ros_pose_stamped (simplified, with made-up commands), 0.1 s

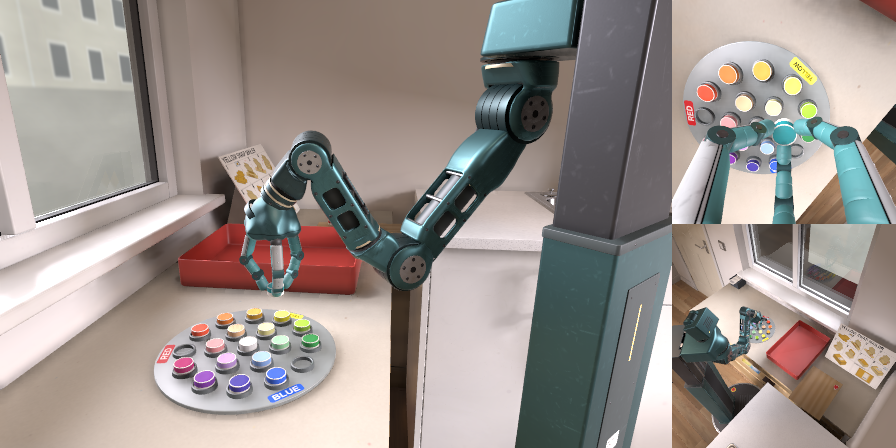R 240 423 929, 1 0 -100, -77 -64 -1, 25, tips 0 -21 152, 19 11 152, -17 10 152. Base. Camera -394 735 1239, 79 -55 -27, -58 -82 -1
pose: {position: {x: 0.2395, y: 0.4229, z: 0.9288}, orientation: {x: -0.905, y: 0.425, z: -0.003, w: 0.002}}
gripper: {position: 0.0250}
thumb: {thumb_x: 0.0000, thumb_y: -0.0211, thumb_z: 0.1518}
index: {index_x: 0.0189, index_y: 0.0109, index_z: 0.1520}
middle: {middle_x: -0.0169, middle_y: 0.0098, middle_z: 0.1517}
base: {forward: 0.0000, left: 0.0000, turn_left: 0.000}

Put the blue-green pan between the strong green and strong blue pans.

pose: {position: {x: 0.1850, y: 0.4305, z: 0.9151}, orientation: {x: -0.924, y: 0.383, z: 0.001, w: -0.001}}
gripper: {position: 0.0096}
thumb: {thumb_x: 0.0000, thumb_y: -0.0134, thumb_z: 0.1485}
index: {index_x: 0.0079, index_y: 0.0064, index_z: 0.1480}
middle: {middle_x: -0.0088, middle_y: 0.0057, middle_z: 0.1478}
base: {forward: 0.0001, left: 0.0000, turn_left: 0.000}
